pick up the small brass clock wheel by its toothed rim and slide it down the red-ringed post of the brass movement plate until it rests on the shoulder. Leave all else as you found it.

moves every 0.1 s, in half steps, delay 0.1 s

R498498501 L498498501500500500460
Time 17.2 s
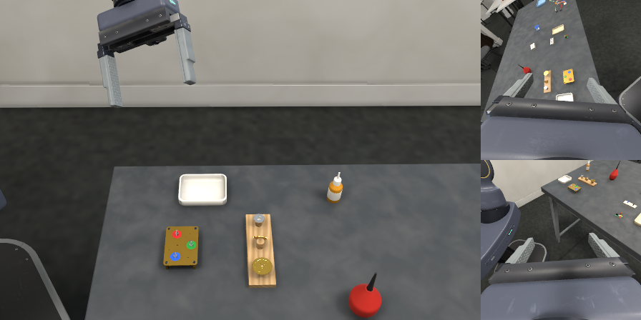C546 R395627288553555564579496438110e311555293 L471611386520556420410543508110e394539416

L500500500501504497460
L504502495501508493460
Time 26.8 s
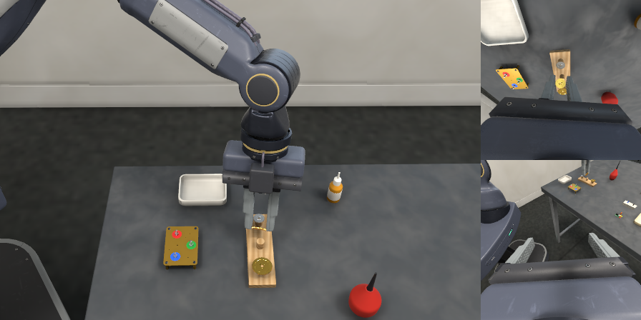C546 R395627288553555564579496438110e311555293 L509654362500597475598495481021e445567410

L477482503521522484500
L475484504523522483500
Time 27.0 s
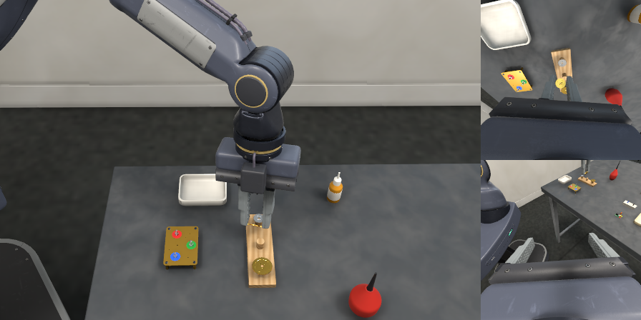C546 R395627288553555564579496438110e311555293 L507652363504598483596491473021e443563409

L474488503523522483500
L473492501523524483500
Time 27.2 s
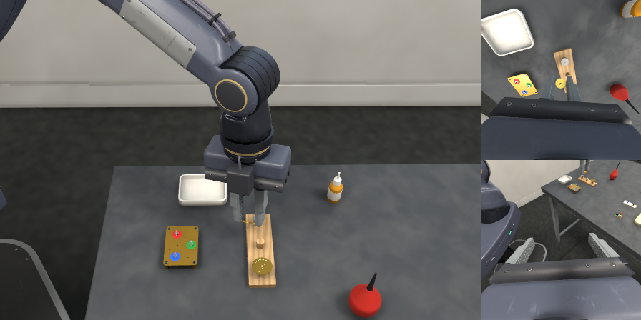C546 R395627288553555564579496438110e311555293 L505651363508599489593489466021e440560408

L471494502523524483500
L471494502523522483500
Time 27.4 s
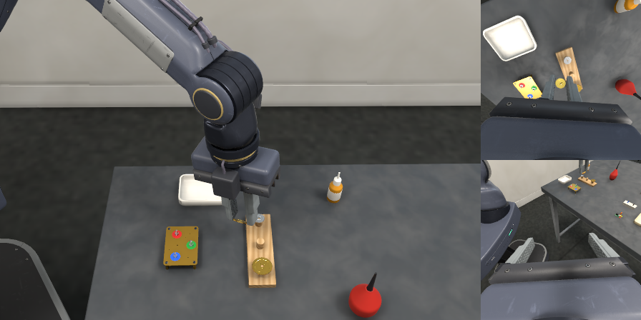C546 R395627288553555564579496438110e311555293 L502651363513599496589486457021e437557406

L470494500523522483500
L471496502523524483500
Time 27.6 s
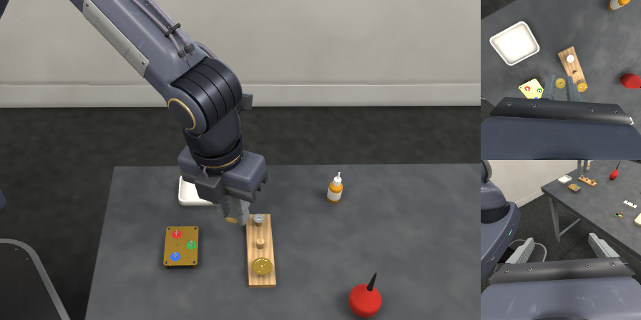C546 R395627288553555564579496438110e311555293 L499650363520598503584485449021e434555405

L471498502521524484500
L471496502523522483500
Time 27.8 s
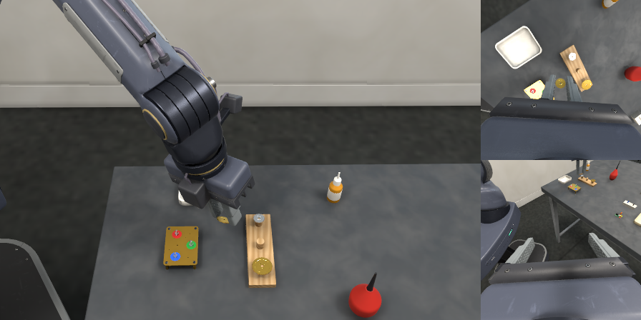C546 R395627288553555564579496438110e311555293 L496650363526596508578484440021e432553404

L471498502524522485500
L472498499524524485500
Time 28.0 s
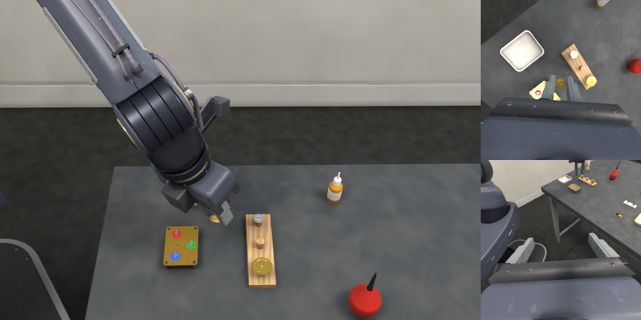C546 R395627288553555564579496438110e311555293 L493650363533593514572485432021e430552403

L473500501523522483500
L473500501523522483500
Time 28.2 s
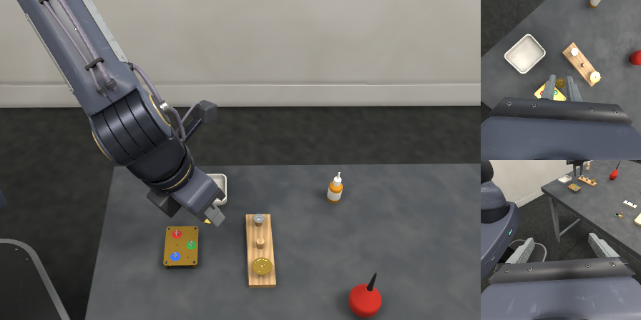C546 R395627288553555564579496438110e311555293 L491650363540590519565487425021e428551402

L473500501521522484500
L472502499521524484500
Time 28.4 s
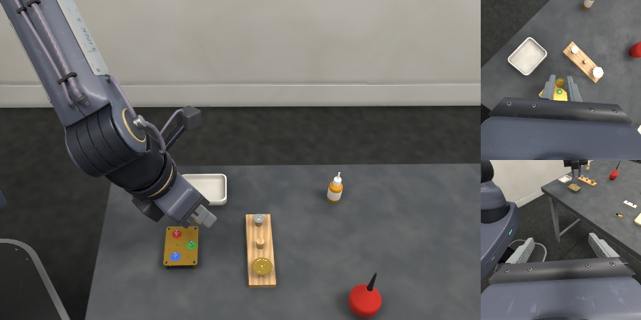C546 R395627288553555564579496438110e311555293 L488651363547585522558489419021e427550400

L474502498523524483500
L474504498524522485500
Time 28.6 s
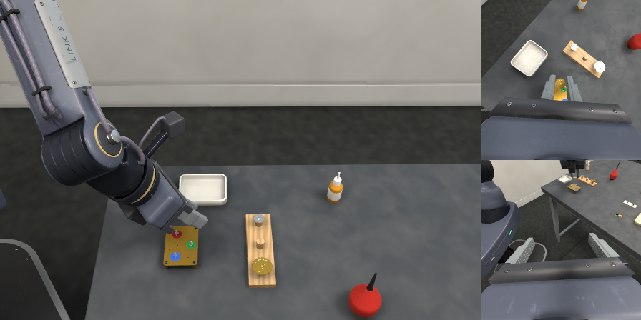C546 R395627288553555564579496438110e311555293 L485651363554580524550493413021e427550399

L478504498520518487500
L481506499514516488500
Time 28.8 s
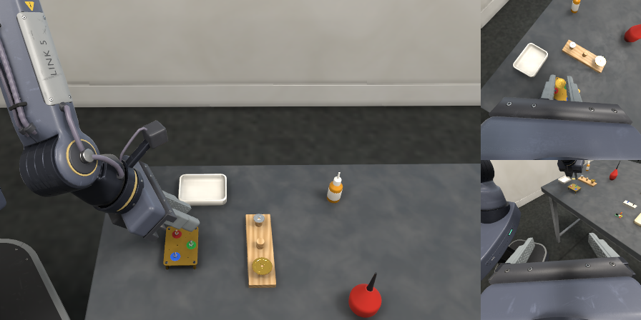C546 R395627288553555564579496438110e311555293 L483652363560575527543498410021e427550396

L479512500510510493500
L479518500505504497500
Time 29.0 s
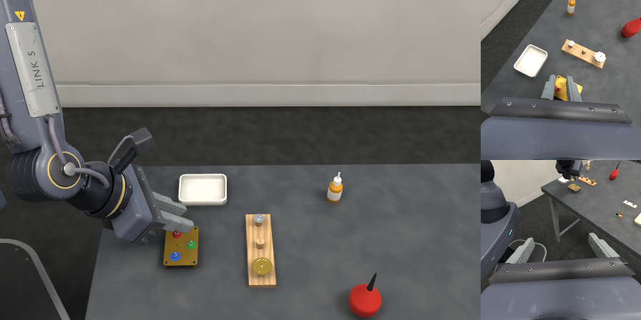C546 R395627288553555564579496438110e311555293 L481653363564572527539500408021e427550395

L486518499502502499500
L491514500
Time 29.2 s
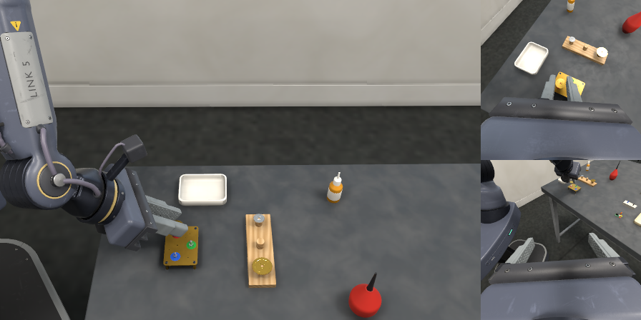C546 R395627288553555564579496438110e311555293 L479655362564572527538500408021e428551393

hold
hold
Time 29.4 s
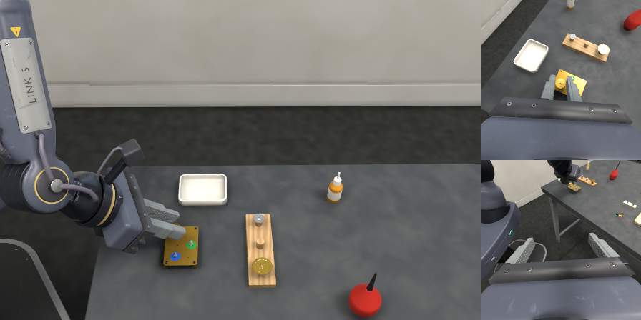C546 R395627288553555564579496438110e311555293 L479656362564572527538500408021e428551392

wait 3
L501500502
hold
